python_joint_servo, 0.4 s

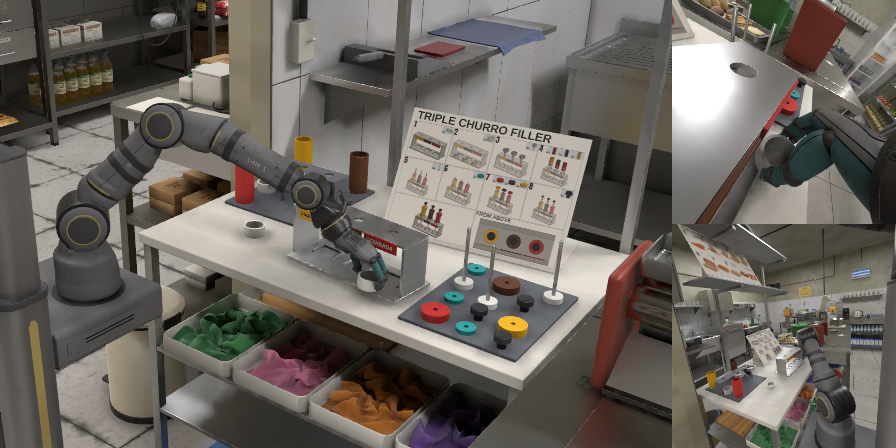R joints 39 35 -29 84 11 26 39, 348 -513 47, 31 -4 -95, -14 -99 0, 41, tips 14 10 105, 18 65 106, 3 63 105. Torso joints 462. Base. Camera -1011 -1387 890, 74 53 -41, 59 -81 3
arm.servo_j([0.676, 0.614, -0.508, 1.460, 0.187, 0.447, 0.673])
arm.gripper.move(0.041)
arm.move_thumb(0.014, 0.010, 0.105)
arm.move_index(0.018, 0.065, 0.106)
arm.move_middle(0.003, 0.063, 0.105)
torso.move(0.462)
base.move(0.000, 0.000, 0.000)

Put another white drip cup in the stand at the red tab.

arm.servo_j([0.661, 0.641, -0.515, 1.439, 0.186, 0.446, 0.697])
arm.gripper.move(0.026)
arm.move_thumb(0.015, 0.031, 0.101)
arm.move_index(0.017, 0.051, 0.102)
arm.move_middle(0.003, 0.057, 0.103)
